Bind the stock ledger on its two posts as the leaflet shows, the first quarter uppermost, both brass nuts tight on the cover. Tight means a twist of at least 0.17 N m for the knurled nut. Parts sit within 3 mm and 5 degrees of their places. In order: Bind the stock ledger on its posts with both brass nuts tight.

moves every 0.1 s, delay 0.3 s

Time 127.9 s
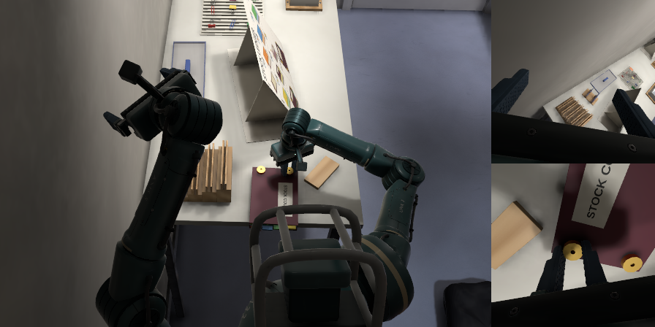C554 R535824479500600501405501469022e601786448 L455671410450552569573482566110e457699330

R499500500499558502500
R499500500499558501500
R499500500499558501500
R499500500499557501500
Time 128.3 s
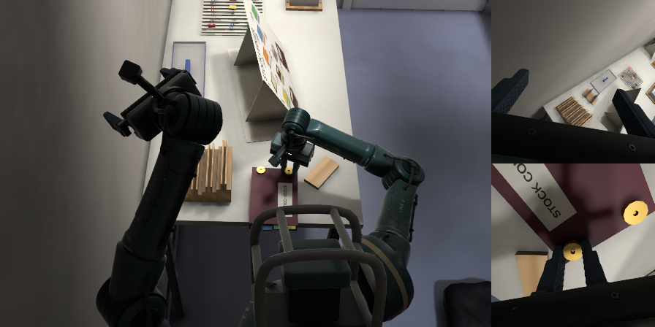C554 R535824479500600500415500552022e600786448 L455671410450552569573482566110e457699330

R500500500499551501500
R500500500499542501500
R500500500500525500500
R500500501500509500500
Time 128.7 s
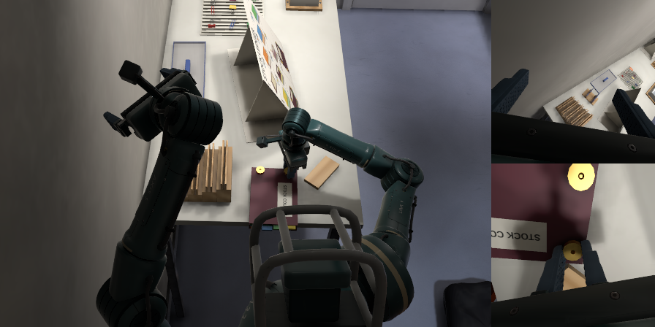C554 R535824479500600500473500596022e600787448 L455671410450552569573482566110e457699330

hold
hold
R500500500500483500516
R500500500500465500500
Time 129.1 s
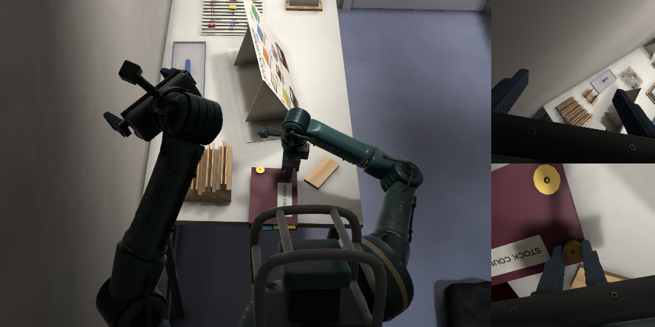C554 R535824479500600500513500599022e600788448 L455671410450552569573482566110e457699330

R500500500501453500500
R500500500501446499500
R500500500501443499500
R500500500501442500500
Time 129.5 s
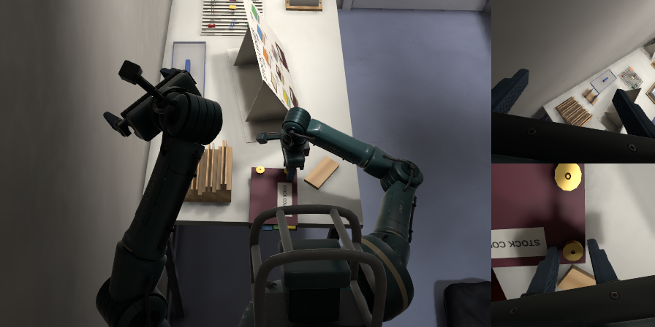C554 R535824479499600500479500598038e600787448 L455671410450552569573482566110e457699330

R500500500501442500500
R500500500501442499500
R500500500501442499500
R500500500500442500500
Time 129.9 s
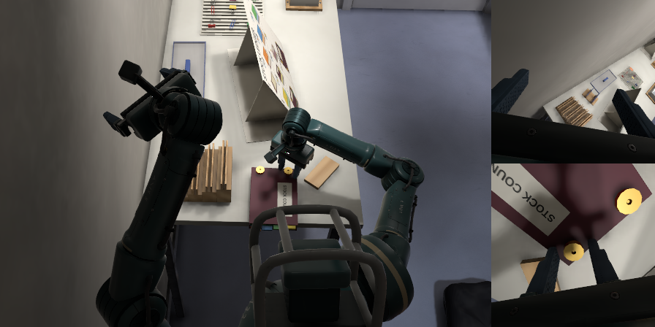C554 R535824479500600500413499549038e600787448 L455671410450552569573482566110e457699330

R500500500500442500500
R500500500501442500500
R500500500501441500500
R500500500501442499500
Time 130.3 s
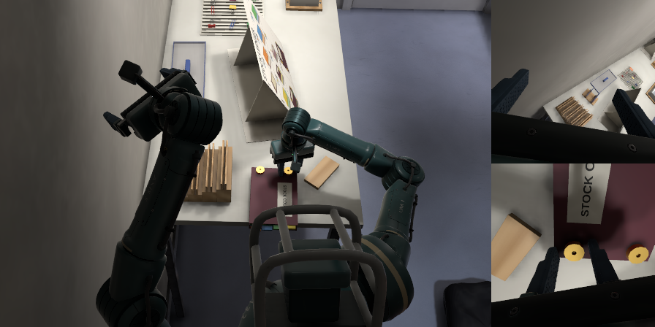C554 R535824479500600500406500466038e600786448 L455671410450552569573482566110e457699330

R500500500501442499500
R500500500501442500500e502495500
R500500500500442500500
R500500500501442500500
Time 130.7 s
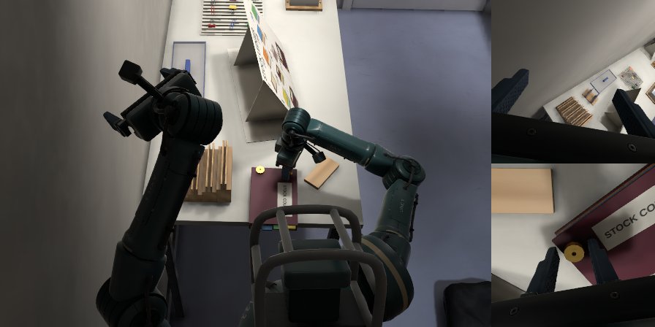C554 R535825479500600500465500406038e601785448 L455671410450552569573482566110e457699330

R500500500501442499500
R500500500501442499500
R500500500500441499500
R500500500500442500500
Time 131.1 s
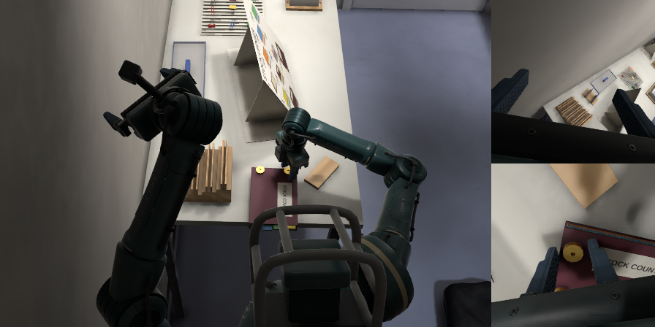C554 R535825479499600500549501413038e601784448 L455671410450552569573482566110e457699330

R500500500500442500500
R500500500501442500500
R500500500501442499500
R500500500501443499500
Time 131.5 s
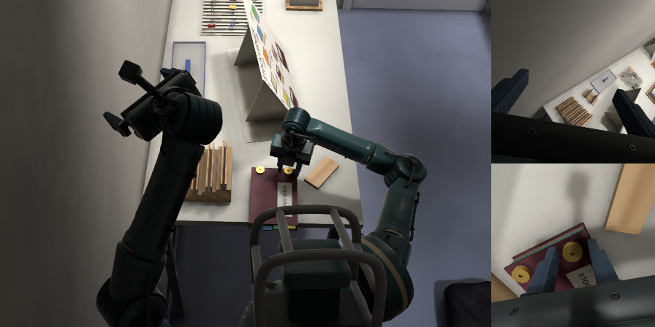C554 R535825479500600500598500481038e601783448 L455671410450552569573482566110e457699330

R500500500501449500500
R500500500500461500479
R500500500500492500500
R500500500500525500500
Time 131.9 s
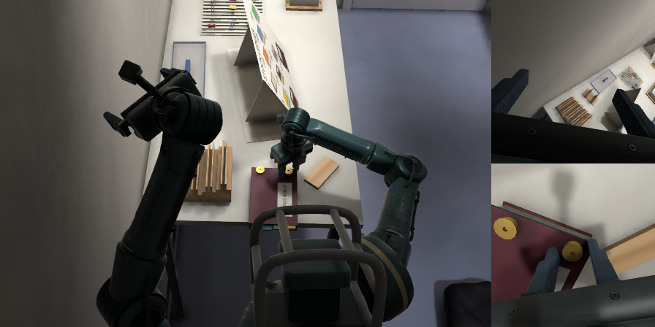C554 R535825479500600500585500553038e601783448 L455671410450552569573482566110e457699330

R500500500500546500500
R500500500499554500500e500499500
R500500500499557501500
R501500501499558501500
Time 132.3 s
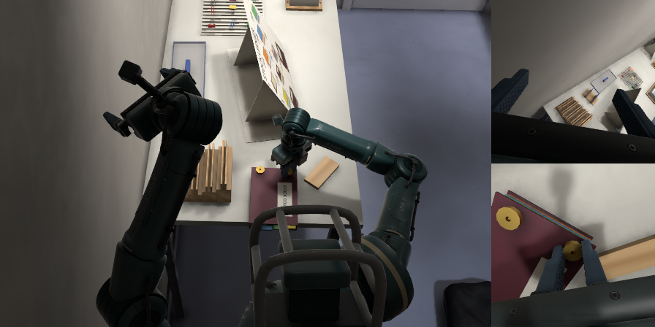C554 R535825479500600500582500558023e601783448 L455671410450552569573482566110e457699330

R501500501499558500500
R500500500499559500500
R500500500499559501500
R500500500499558501500
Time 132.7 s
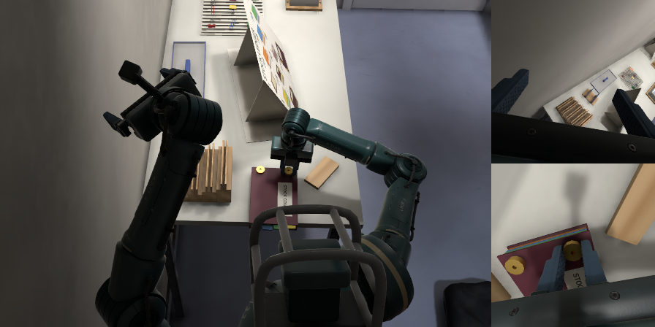C554 R535825479500600500599500488022e601783448 L455671410450552569573482566110e457699330

R500500500499558500500
R500500500499558500500
R500500499499558500500e501498500
R500500499499558500500
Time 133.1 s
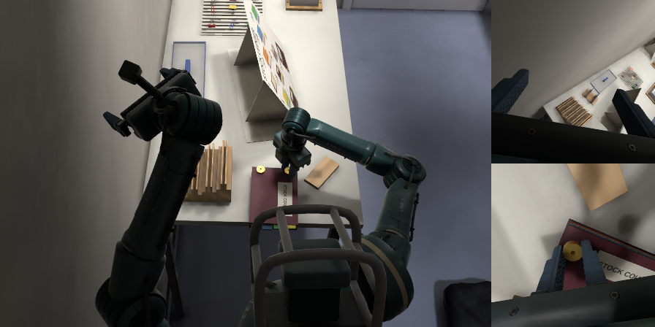C554 R535825479500600500545500411022e601784448 L455671410450552569573482566110e457699330

R500500499499558501500
R500500499499558501500
R500500499499558501500
R500500499499558501500
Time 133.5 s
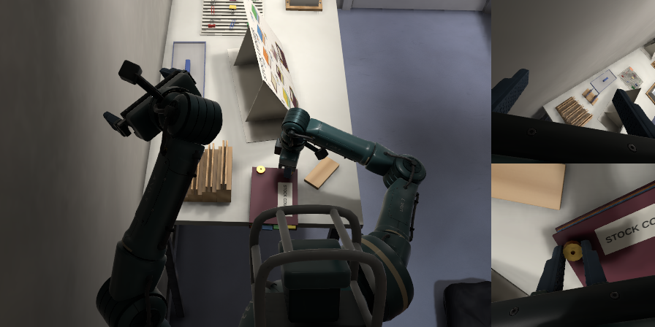C554 R535825479500600500462500408022e601784448 L455671410450552569573482566110e457699330

R500500499499559501500
R499500499499558501500
R499500499498558501500
R499501500499558501500
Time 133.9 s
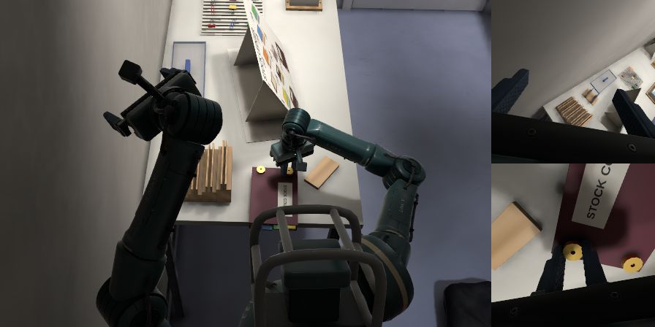C554 R535825479500600501405500469022e601785448 L455671410450552569573482566110e457699330

R499501500499558501500
R499500500499559501500
R499501500499558501500
R499501500499557501500
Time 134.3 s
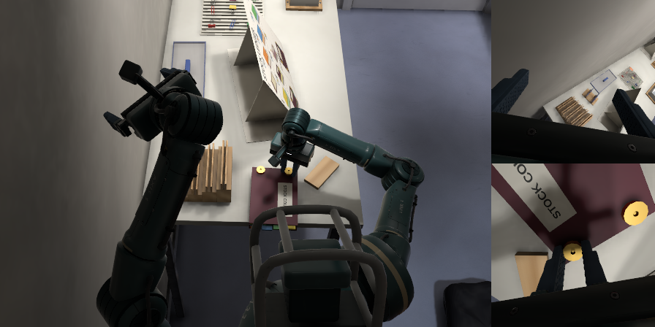C554 R535825479500600500415500552022e600786448 L455671410450552569573482566110e457699330

R499501500499551501500
R499500500500542501500e501498500
R499500500500525500500
hold
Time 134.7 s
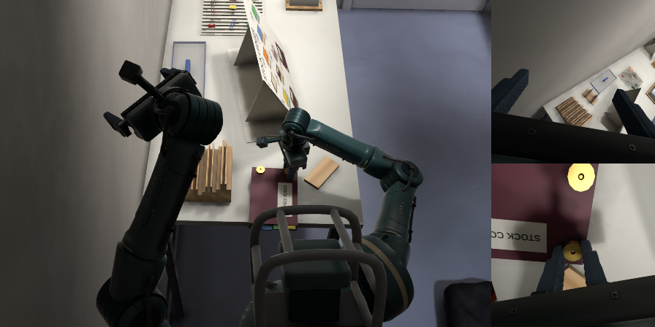C554 R535825479500600500474500596022e600788448 L455671410450552569573482566110e457699330

hold
hold
R500500500500484500516
R500500500500467500500
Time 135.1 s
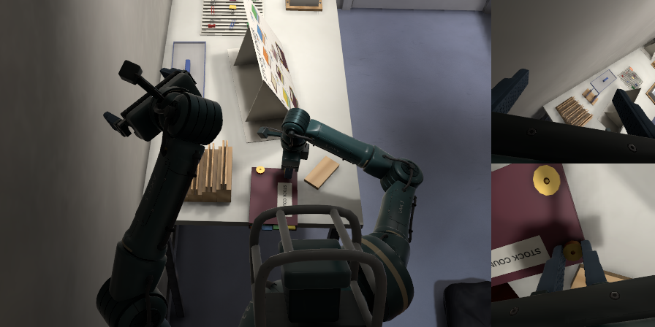C554 R535825479500600500513500599022e600787448 L455671410450552569573482566110e457699330

R500500501500456500500
R501500501501450500500
R501500500501447500500
R500500500501446500500
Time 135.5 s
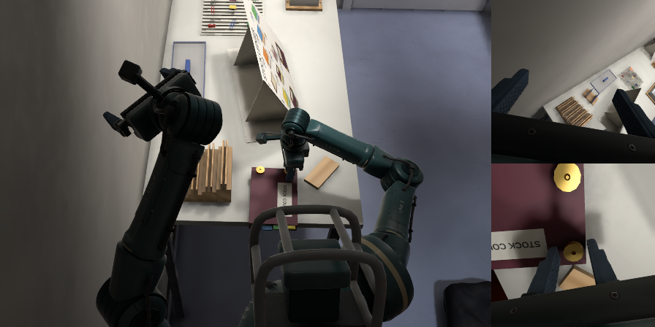C554 R535825479500600500481500598038e600787448 L455671410450552569573482566110e457699330

R499500500501446500500
R500500500501446499500
R500500500501446499500
R500500500501446500500
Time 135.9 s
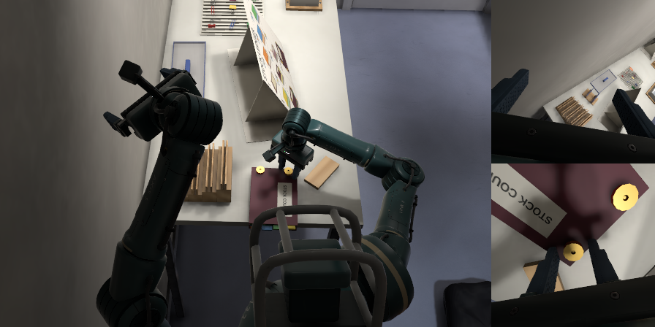C554 R535825479500600500423500564038e601786448 L455671410450552569573482566110e457699330

R500500500500446500500
R501500500500446499500
R500500500501446499500
R500500500501446500500
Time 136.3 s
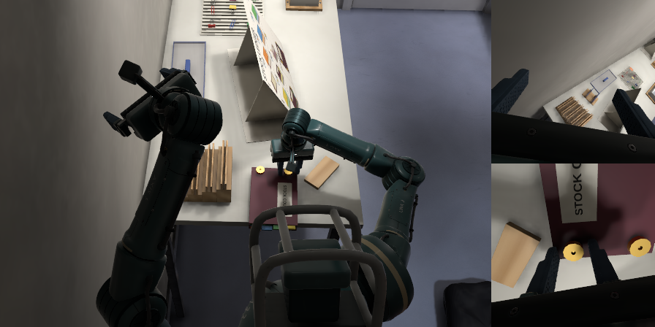C554 R535825479499600500402500479038e601786448 L455671410450552569573482566110e457699330

R500500500501446500500
R500500500501446500500
R500500500500446500500
R500500500500446499500
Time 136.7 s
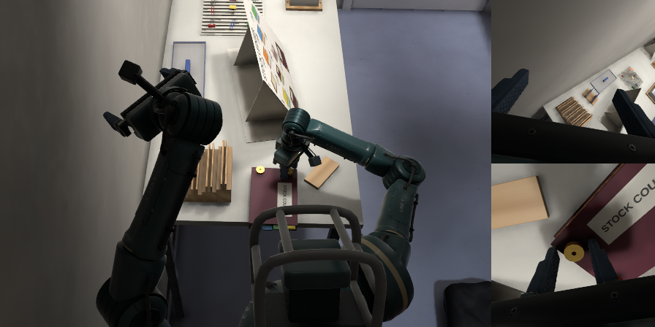C554 R535825479500600500447500415038e601785448 L455671410450552569573482566110e457699330

R500500500501446499500
R500500500501446500500
R500500500501446500500
R500500500501447500500
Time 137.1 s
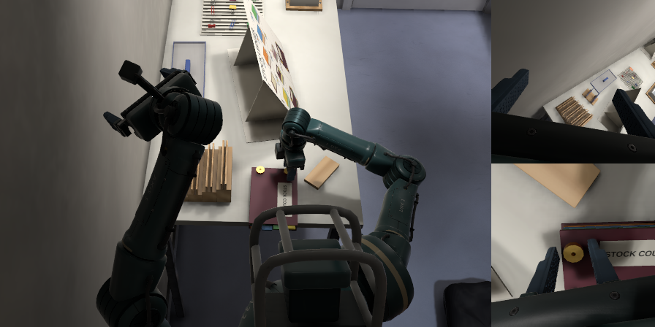C554 R535825479500600500524500403038e601784448 L455671410450552569573482566110e457699330

R500500500500453500500
R500500500500463499462e501496500
R500500500500491499500
R500500500500520500500
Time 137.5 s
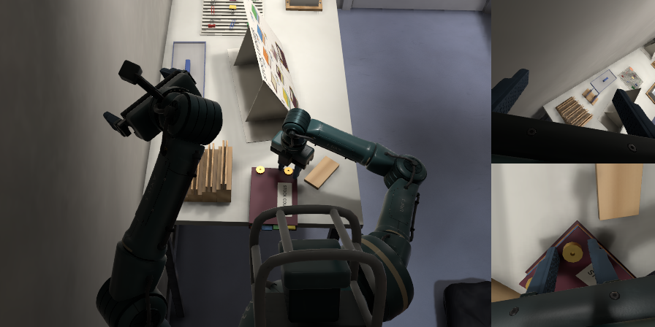C554 R535825479499600500586501449038e601784448 L455671410450552569573482566110e457699330

R501500500499540501500
R500500500499550501500
R500500500499555500500
R500500500500555500500
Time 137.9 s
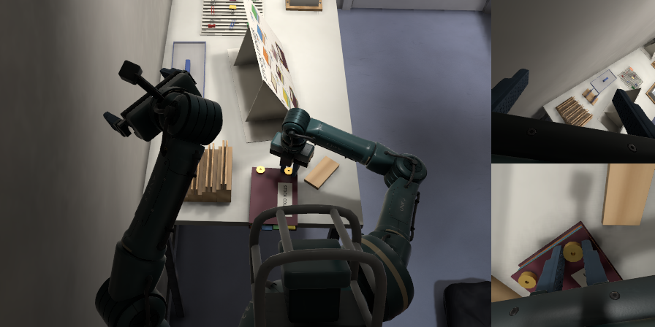C554 R535825479500600500590500456024e601783448 L455671410450552569573482566110e457699330

R500500500499555500500
R500500500499555501500
R500500500499555501500
R500500500499555500500
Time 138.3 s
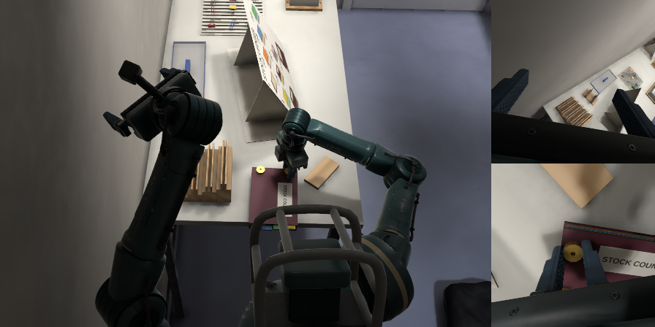C554 R535825479500600500523500403023e601784448 L455671410450552569573482566110e457699330

R500500500499555500500
R500500501499554501500e501499500
R500500501499549501500
R500500501500544500500
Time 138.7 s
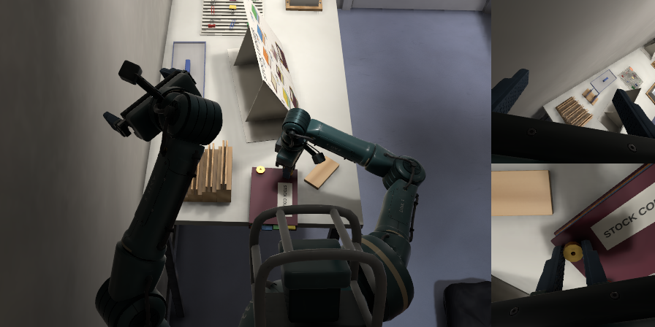C554 R535825478500600500444500417023e601785448 L455671410450552569573482566110e457699330

R500500500500541500500
R500500500500541501500
R500500500499540501500
R500500500499540501500
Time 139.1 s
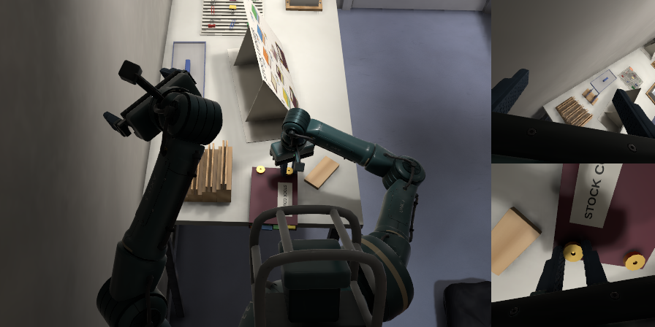C554 R535825479500600500406500466023e601785448 L455671410450552569573482566110e457700330

R500500500500540500500
R500500500500540500500
R500500500499540501500
R501500500499541501500
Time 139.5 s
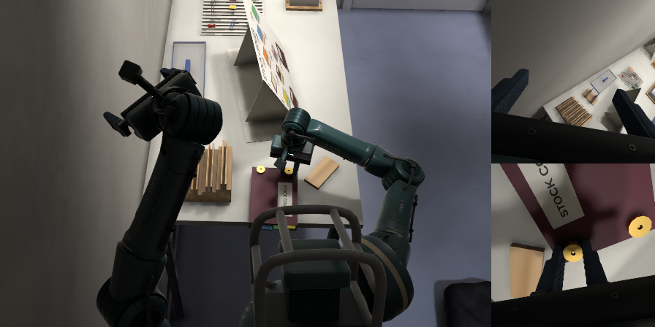C554 R535825479500600500405500532023e601786448 L455671410450552569573482566110e457700330

R501500500500541500500
R500500500500498500500
hold
hold
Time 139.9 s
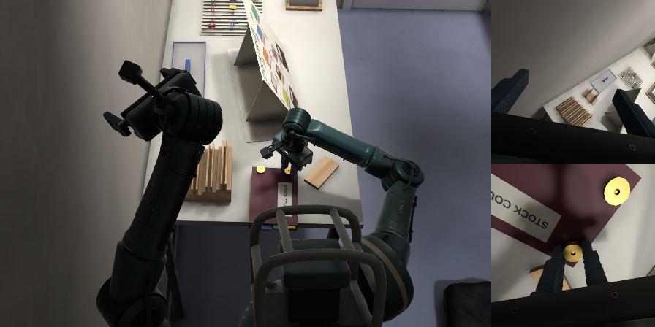C554 R535825479500600500440500580023e600787448 L455671410450552569573482566110e457700330

hold
hold
R500501500500506500500
R500501500500512500500
R500502500500515500500
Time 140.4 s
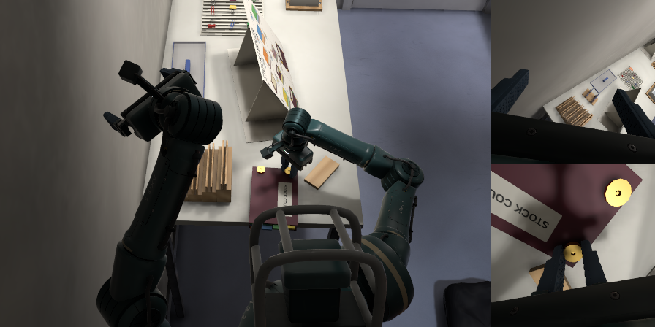C554 R535825479500600500433500574022e600787448 L455671410450552569573482566110e457700330

R500502500500515500500
R500502500500510500500
R500502500500505500500
hold
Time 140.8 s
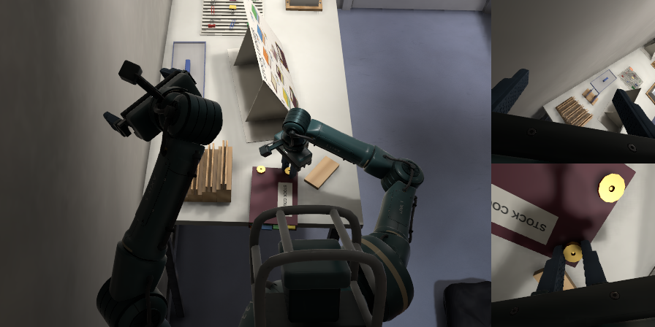C554 R535825479500600500443500582022e600787448 L455671410450552569573482566110e457699330

hold
R500502500500501500520
hold
hold
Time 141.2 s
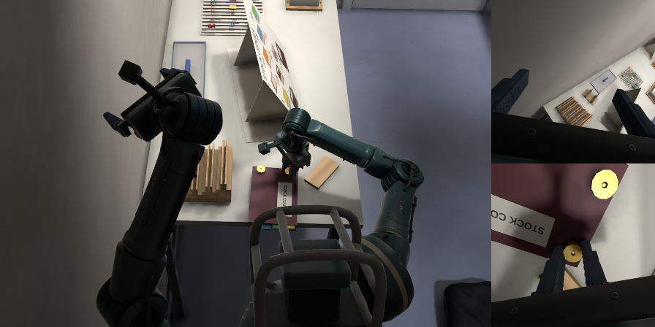C554 R535825479500600500450500586022e600787448 L455671410450552569573482566110e457700330

hold
R500499500
R500493500
R501485500
